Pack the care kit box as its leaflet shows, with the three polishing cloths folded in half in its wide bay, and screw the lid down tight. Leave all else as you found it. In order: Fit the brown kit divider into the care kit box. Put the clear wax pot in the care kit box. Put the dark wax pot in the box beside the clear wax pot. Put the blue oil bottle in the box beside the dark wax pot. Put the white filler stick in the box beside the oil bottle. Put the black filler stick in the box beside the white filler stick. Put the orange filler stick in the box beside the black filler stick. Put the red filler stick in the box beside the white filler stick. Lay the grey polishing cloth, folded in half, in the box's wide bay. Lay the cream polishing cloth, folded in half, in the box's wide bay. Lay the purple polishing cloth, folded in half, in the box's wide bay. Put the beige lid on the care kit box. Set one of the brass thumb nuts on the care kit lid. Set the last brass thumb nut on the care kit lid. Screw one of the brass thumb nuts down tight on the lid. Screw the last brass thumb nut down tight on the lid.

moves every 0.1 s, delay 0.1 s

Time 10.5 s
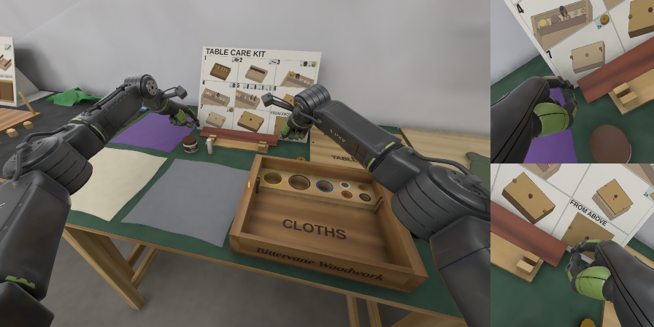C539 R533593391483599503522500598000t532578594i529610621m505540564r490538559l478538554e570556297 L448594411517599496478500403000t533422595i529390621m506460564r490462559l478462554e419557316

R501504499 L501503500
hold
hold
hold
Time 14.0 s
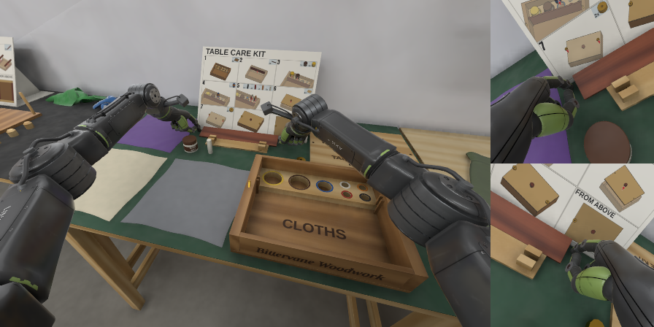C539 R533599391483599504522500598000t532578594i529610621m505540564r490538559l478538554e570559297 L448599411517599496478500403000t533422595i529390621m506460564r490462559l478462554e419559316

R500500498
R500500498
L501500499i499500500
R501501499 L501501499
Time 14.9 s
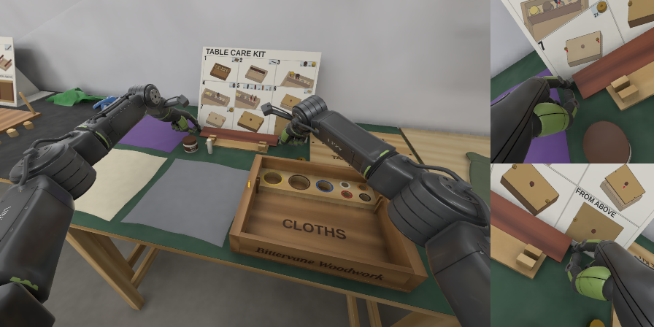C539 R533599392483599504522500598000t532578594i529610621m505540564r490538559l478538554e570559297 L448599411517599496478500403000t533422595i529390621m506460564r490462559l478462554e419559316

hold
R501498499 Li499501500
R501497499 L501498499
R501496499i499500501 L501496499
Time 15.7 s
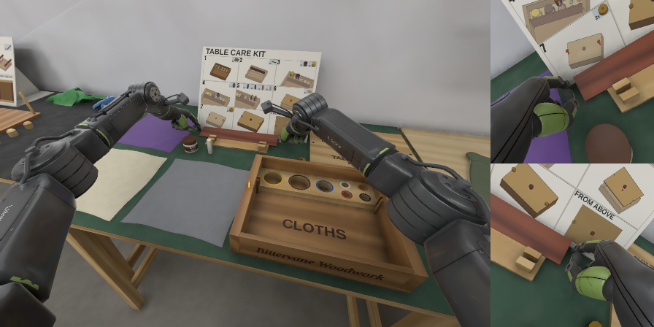C539 R533598392483599503522500598000t532578594i528609622m505540564r490538559l478538554e569558297 L449598412517599496478500403000t533422595i528390621m506460564r490462559l478462554e420559316

R499498500i500501500 L502498499
L502498499
hold
hold
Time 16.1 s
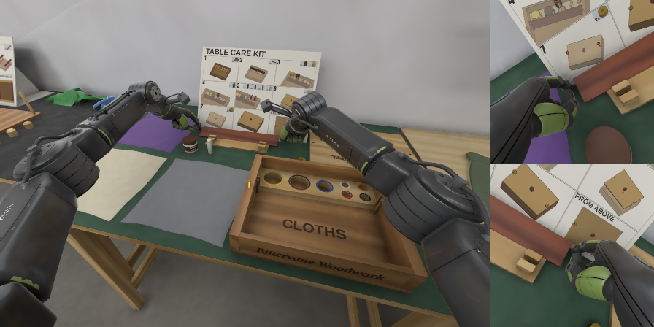C539 R532598393483599503522500598000t532578594i529610622m505540564r490538559l478538554e568558297 L449598412517599496478500403000t533422595i528390621m506460564r490462559l478462554e421559317

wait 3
R500499499 L502498498
hold
hold
R500498499 L501499499
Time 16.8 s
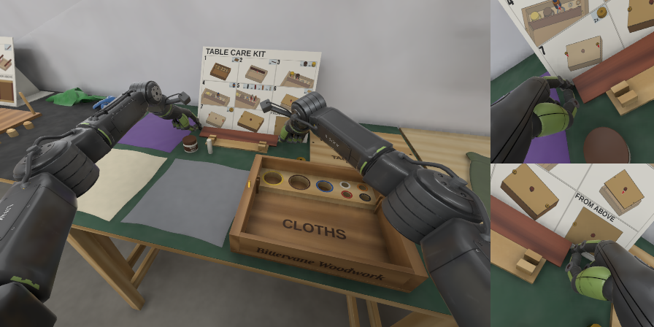C539 R532598393483599503522500598000t532578594i529610622m505540564r490538559l478538554e568558297 L449598412517599496478500403000t533422595i528390621m506460564r490462559l478462554e420559317

hold
hold
R500499498 L502498498
R499499498 Li500501501
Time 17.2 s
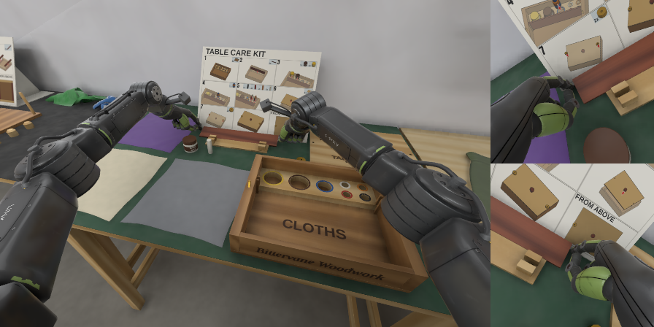C539 R532598393483599504522500598000t532578594i528610622m505540564r490538559l478538554e567558297 L450598412517599496478500403000t533422595i528390621m506460564r490462559l478462554e421559317

hold
hold
R500499499 L501499498
hold
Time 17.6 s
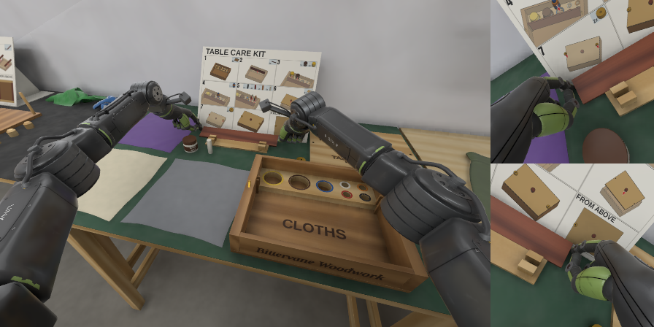C539 R532598393483599503522500597000t532578594i528610622m505540564r490538559l478538554e567558297 L450598412517599496478500403000t533422595i528391622m506460564r490462559l478462554e421559317

Re499494500
R500498498 L502498498i500499499
hold
R500499499
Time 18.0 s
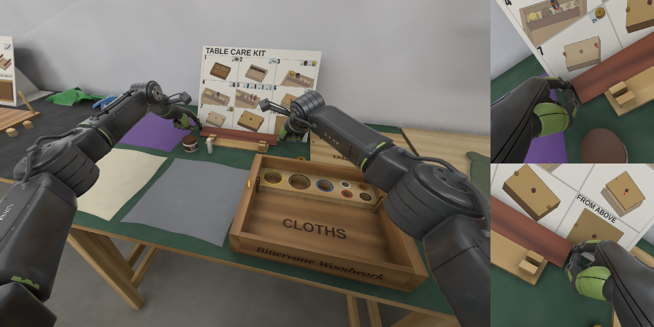C539 R531597393483599504522500598000t532578594i528610622m505540564r490538559l478538554e567556297 L450597411517599496478500403000t533422595i528391622m506460564r490462559l478462554e421558317

R500499499
hold
hold
Ri501501499
Ri501500500
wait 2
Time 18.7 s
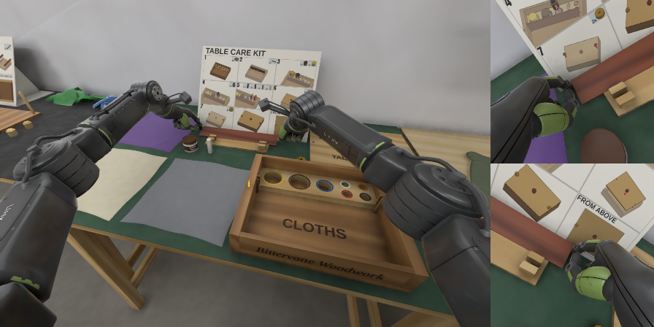C539 R531597393483599503522500598000t532578594i529610621m505540564r490538559l478538554e567556297 L450597411517599496478500403000t533422595i528390621m506460564r490462559l478462554e420558317

R500499498e499496500 L501498499
Ri500501499e499494500
R500498499 L501497499
Ri500500499
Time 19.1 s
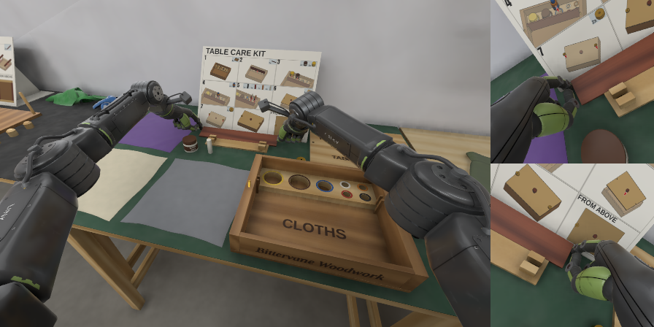C539 R531598393483599504522500597000t532578594i529610621m505540564r490538559l478538554e567555297 L450597412517599496478500403000t533422595i528390621m506460564r490462559l478462554e421558317

L502498498
R500499498i500499500
Ri500499501
R500499499i500498501 L502498498i501501501
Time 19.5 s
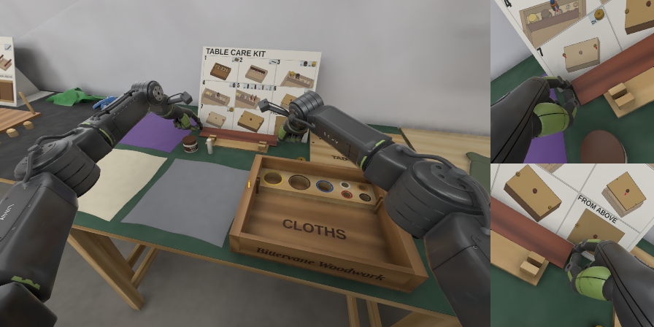C539 R531598393483599504522500597000t532578594i528610621m505540564r490538559l478538554e567554297 L451598412517599496478500403000t533422595i528390621m506460564r490462559l478462554e421558317

R499499499i501498501
Ri501500500 Li502501501
L502498498
Li502500500
Ri502500500
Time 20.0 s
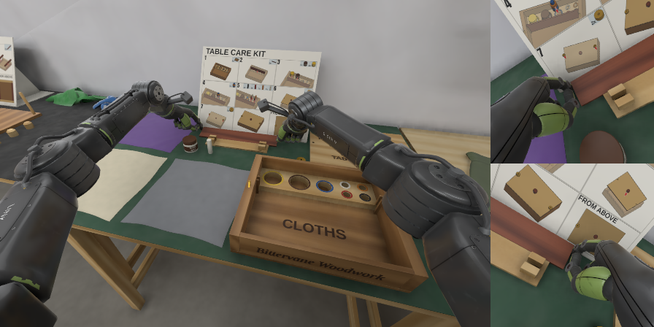C539 R531598393483599504523500597000t532578594i528610621m505540564r490538559l478538554e566554297 L451597411517599496478500402000t533422595i528390622m506460564r490462559l478462554e421558317

R499498498 L503498498
Li503500499
R501499498500500500500i503500500 L501498498500500500500
hold
hold
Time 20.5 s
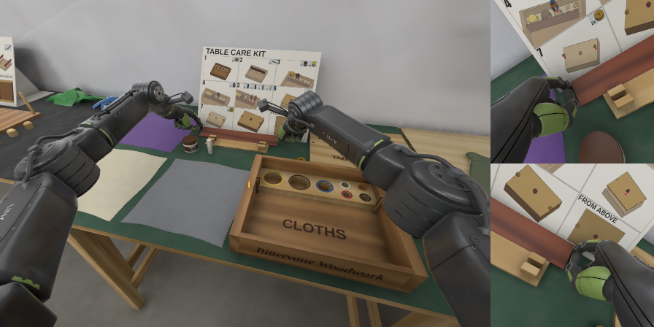C539 R531598393483599504523500597000t532578594i528610621m505540564r490538559l478538554e566554297 L451597411517599496479500402000t533422595i528390621m506460564r490462559l478462554e421558317

hold
hold
Ri503500500
hold
hold
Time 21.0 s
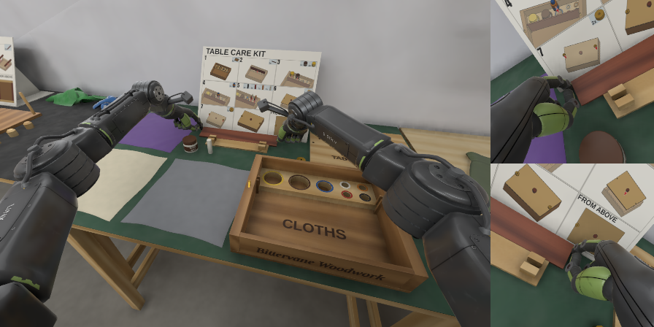C539 R531598393484599503523500597000t532578594i529610621m505540564r490538559l478538554e566554297 L451597411517599496479500402000t533422595i529390621m506460564r490462559l478462554e421558317

R500497498501499501500 L501498498
R499496497 L501496498
R499495497 L501495497500502500500i503501501
R500495497 L501495497
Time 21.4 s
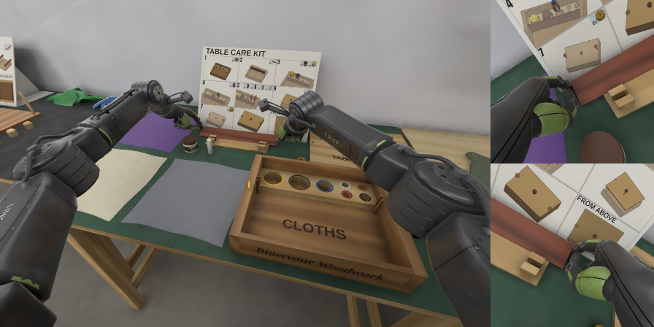C539 R531597393483598504523500597000t532578594i529610621m505540564r490538559l478538554e567554297 L451597411517599496479500402000t533422595i529390621m506460564r490462559l478462554e421558317

R500495497500499500500 L502495497
R500495497 L502495496
R499495497i502499501 L502495496i503500500
R499495497 L501495496
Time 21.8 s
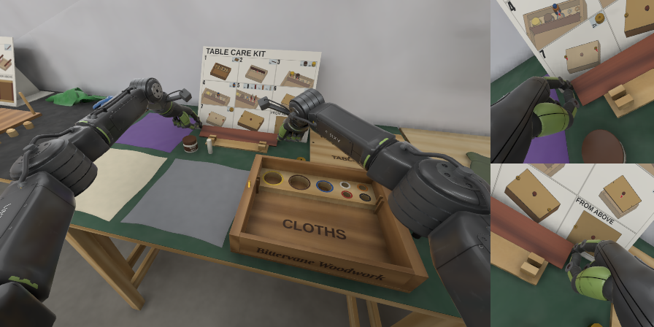C539 R531596392483598504523500597000t532578594i529610621m505540564r490538559l478538554e568554297 L451595411517598496478500402000t533422595i529390622m506460564r490462559l478462554e420558316

R499495497 L501495496i503500500
R499496496i502501500 L502495496i503499499
R499496496i502500500 L502495496
R499496496i502498500 L501495496
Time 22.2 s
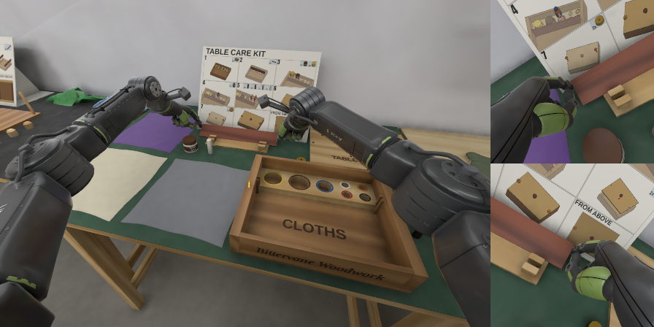C539 R531594392483598504523500597000t532578594i529611622m505540564r490538559l478538554e569553297 L451594410517599496478500402000t533422595i529389621m506460564r490462559l478462554e419557316

R499496496i502499500 L501495496i502502500
R499496496i503500499 L501495496
R499496496 L501496496i502502501
R499496496 L501496496i502502501
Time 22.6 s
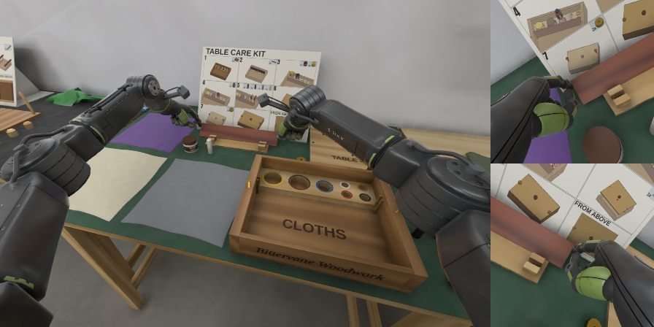C539 R530593391483598504523500597000t532578594i529611621m505540564r490538559l478538554e570552297 L450593409517599496478500402000t533422595i529390621m506460564r490462559l478462554e418557315

Ri502498500
L502497497
R500498498
hold
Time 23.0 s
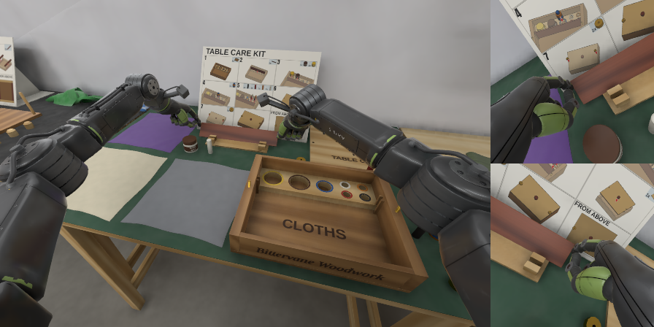C539 R530593390483598504523500597000t532578594i529610621m505540564r490538559l478538554e571552297 L450592408517599496478500402000t533422595i529390621m506460564r490462559l478462554e417557315

Ri502498500
Li502501500
R500498498i502497501
R499497496i503499501 L501497496
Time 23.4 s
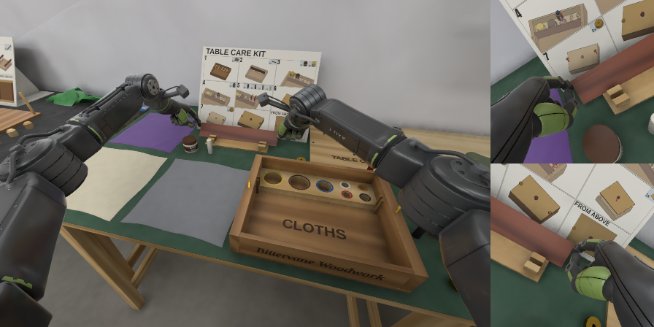C539 R530593390483598504523500597000t532578594i528609621m505540564r490538559l478538554e571552297 L450592408517599496478500402000t533422595i529391621m506460564r490462559l478462554e417557315

R499497495 L501497495
R499497495 L501497495
R499497495 L501497495
R499497495 L501497495
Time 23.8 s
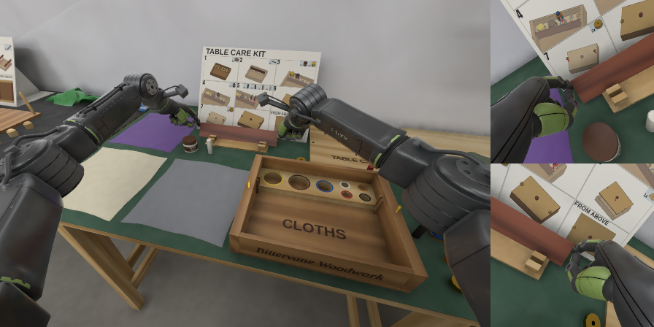C539 R530592389483598504523500597000t532578594i529610621m505540564r490538559l478538554e572552296 L450591407517599496478500402000t533422595i529391621m506460564r490462559l478462554e415557314

R499497495 L501497494
R499497495 L501497494
R499497495 L501497495i502500500
R499498495 L501498495
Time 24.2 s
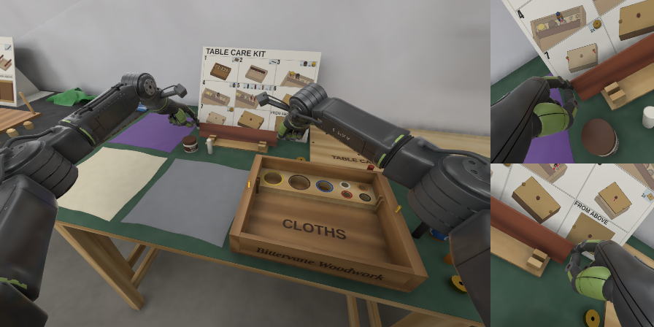C539 R530591387483598504523500597000t532578594i529609621m505540564r490538559l478538554e574551296 L449591405517599496478500402000t533422595i529391621m506460564r490462559l478462554e413557313

R499498495 L501498494
R499498495i502499500 L500498494
R498499495 L500498494
R499499495i502500500 L501499495
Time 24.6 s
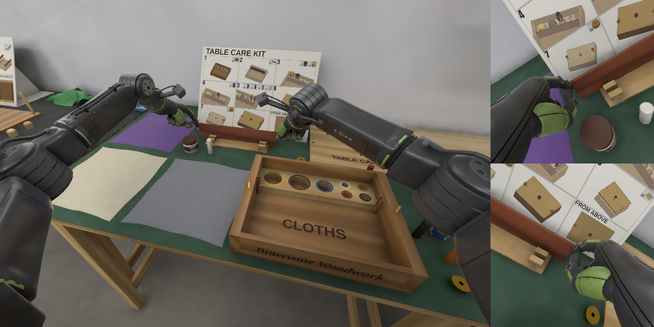C539 R529591385483598504523500597000t532578594i529609622m505540564r490538559l478538554e576551296 L449590404517599496478500402000t533422595i529391621m506460564r490462559l478462554e411557312

R499499494 L501499495
R499499494 L501499494
L501499495i502499500
hold
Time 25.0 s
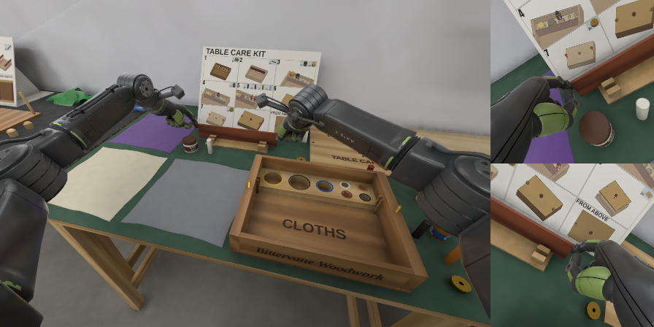C539 R529591384483598504523500597000t532578594i529609621m505540564r490538559l478538554e577551295 L449590402517599496478500402000t533422595i529391621m506460564r490462559l478462554e409557311

Ri502500500
hold
hold
R499499498
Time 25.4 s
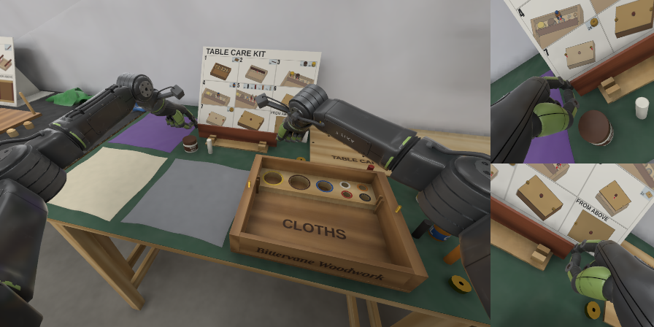C539 R529591384483598504523500597000t532578594i529610621m505540564r490538559l478538554e577551295 L449590402517599496478500402000t533422595i529390621m506460564r490462559l478462554e409557311

R498499499 L503499498
R498497499 L504497498
R498494499i502500500 L503494498
R498489498 L503488498i503500500
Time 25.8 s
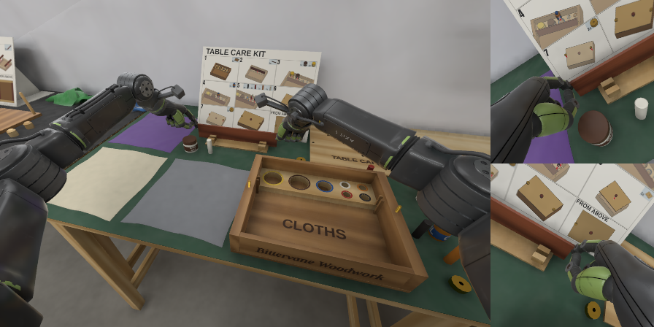C539 R528590384483598504523500597000t532578594i528610621m505540564r490538559l478538554e577551295 L449590402517599496478499402000t533422595i528390621m506460564r490462559l478462554e409557311

R499484498 L503483498
R499481498 L503481497i504500500
R499479497 L503480497
R500480496 L503480497i504500499
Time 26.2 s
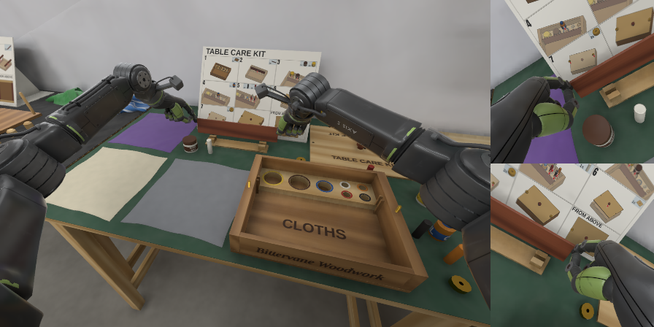C539 R528584383483598504523500597000t532578594i528610622m505540564r490538559l478538554e576548295 L449584401516599496478499402000t533422595i528389622m506460564r490462559l478462554e410555311

R501481496i504500500 L504480496i505500499
R503481495 L506481494
R504482493 L507481493i504501500
R504482492 L508482492i504501500
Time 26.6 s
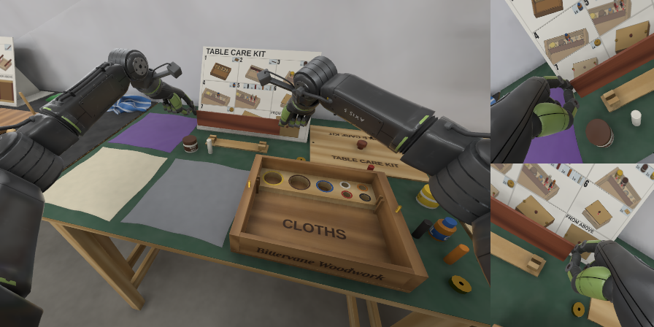C539 R530576382483598504523500597000t532578594i528610622m505540564r490538559l478538554e577544295 L450576400517599496478499402000t533422595i529390621m506460564r490462559l478462554e410552312

R505483492i504500499 L509482491e500491499
R505484492 L509483491
R505485491i505501499 L509485491
R504488493i505501500 L508488492
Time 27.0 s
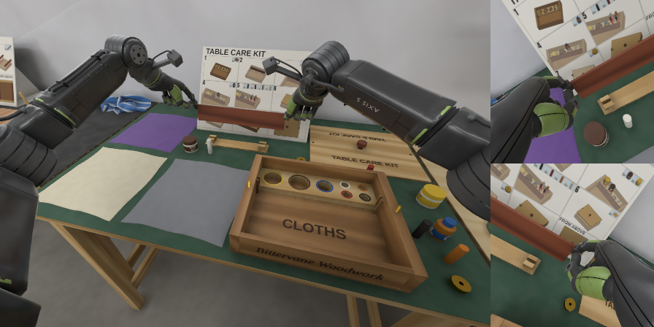C539 R532570379483598504523500597000t532578594i528609621m505540564r490538559l478538554e580541293 L453569397516599496478499402000t533422595i529391621m506460564r490462559l478462554e410548311

R502491495i505500500 L506491494
R500494497i505500500 L504494496
Li504500500
L503497498
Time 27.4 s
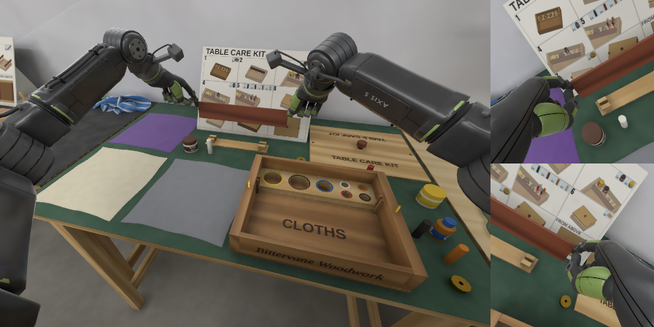C539 R533567377483599504523500597000t532578594i529610621m505540564r490538559l478538554e582539292 L454567396516599496478499402000t533422595i529391621m506460564r490462559l478462554e409547311

L503497498501501500500
R499498498
Ri504499500
hold
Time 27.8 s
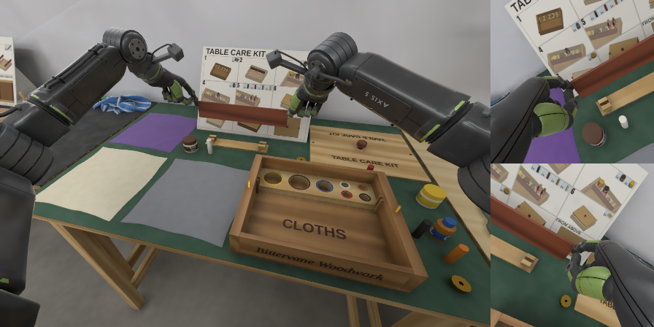C539 R533567377483599504523500597000t532578594i529610621m505540564r490538559l478538554e582539292 L454566396516599496479500402000t533422595i529391621m506460564r490462559l478462554e409547311

R499498499i504499500
R500498497 L505499497
R503498494 L507499493i504499500
R506498489 L510498488
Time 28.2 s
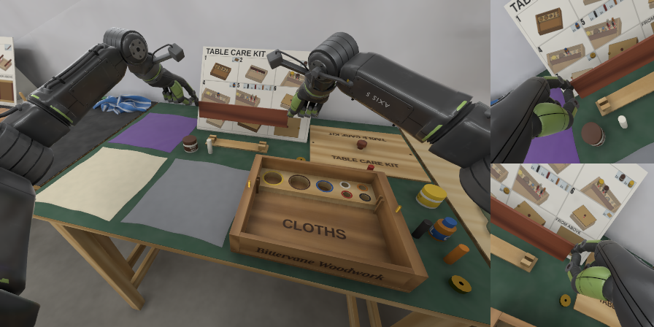C539 R534567377483599504523500597000t532578594i529609621m505540564r490538559l478538554e583539292 L454567395516599496479500402000t533422595i529391621m506460564r490462559l478462554e409547311

R509498484 L514497483
R513499479 L518498479
R516499476i504501500 L520498475i504499500
R518499474 L522498473500502499500
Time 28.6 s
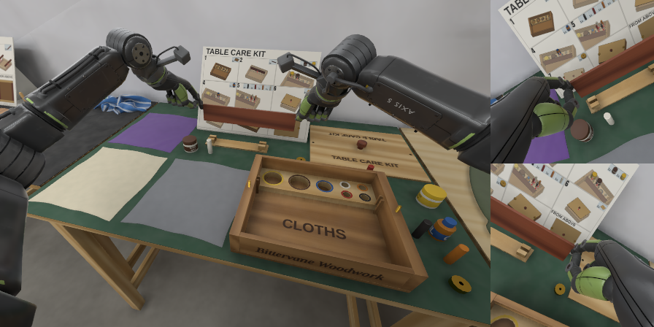C539 R539567370483599504523500597000t532578594i529609621m505540564r490538559l478538554e591539289 L460567388516599497479500402000t533422595i529389622m506460564r490462559l478462554e406548309

R518498473 L522498472i504498499
R518499472i504501499 L522498472i504501500
R518499472 L523498471i504501499e497498498
R518499472e523506482 L523499471i504500499e498495499
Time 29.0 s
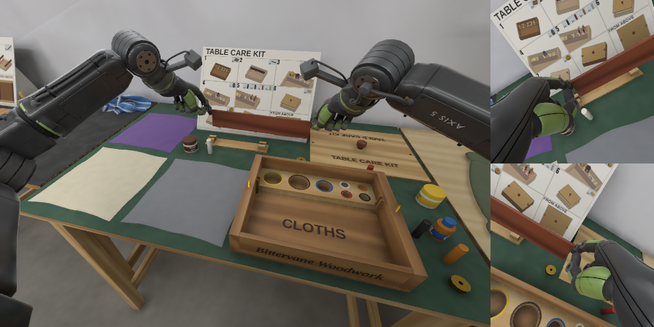C539 R547567358483598504523500597000t532578594i529610621m505540564r490538559l478538554e603540282 L468566377517599497479500402000t533422595i529388621m506460564r490462559l478462554e403549308

R518498473i504500500 L522498472e499498499
R518499472i504499500 L522499471i504501500e503500502
R519499472 L523498471e503498502
R519499472 L523498471i504502500
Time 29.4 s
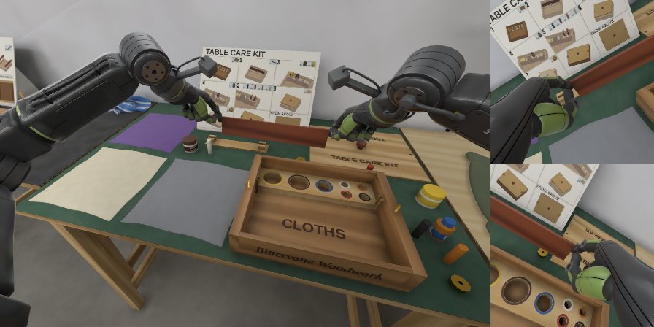C539 R556567347483598505523499597000t532578594i529610621m505540564r490538559l478538554e613542273 L476567366516599497479500402000t533422595i529389621m506460564r490462559l478462554e402548307

R518499473 L523498472
R518499473 L522499472i504501500
R518499472 L522499471i504501500
R518499473 L522498471
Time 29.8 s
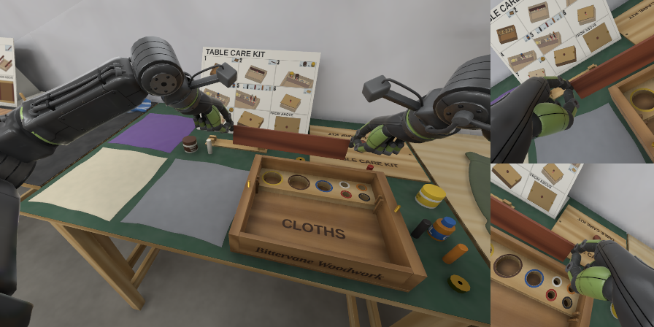C539 R563569336483598505524499597000t532578594i529610621m505540564r490538559l478538554e620545263 L484569355516599497478500402000t533422595i529391621m506460564r490462559l478462554e402549310

R517499473 L522498472
R517499473 L522498472i504499500
R517500472 L521499471
R515502474i505500500 L519501473i504500500
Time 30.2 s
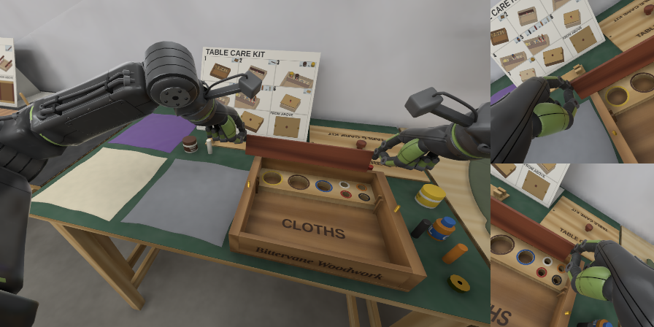C539 R571569325483598505524499597000t532578594i528610621m505540564r490538559l478538554e626547251 L492568344516599497479500402000t533422595i528391621m506460564r490462559l478462554e407547312

R512505476 L516505475i505500500e509497505
R507507480 L512507478e506496503
R504507484 L508508482e503499502
R501506488 L505507487499502499500e503504502
